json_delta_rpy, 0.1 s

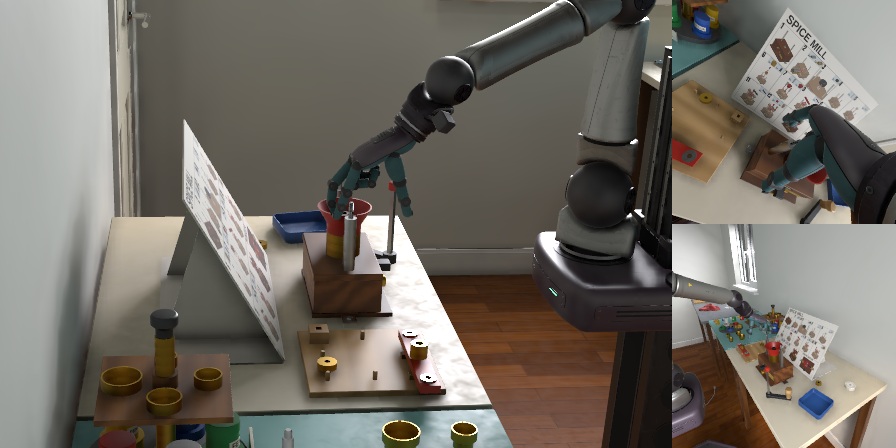R 487 126 194, 0 0 -100, 100 0 0, 96, tips 15 -11 123, 24 103 125, 6 104 126, -10 40 66, -22 39 60. Base. Camera 776 1777 801, -13 -93 -35, -99 12 4

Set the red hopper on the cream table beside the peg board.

{"arm": {"position": {"x": 5.2, "y": -18.9, "z": 1.8}, "rotation": {"roll": 0.1, "pitch": 0.1, "yaw": 0.0}}}
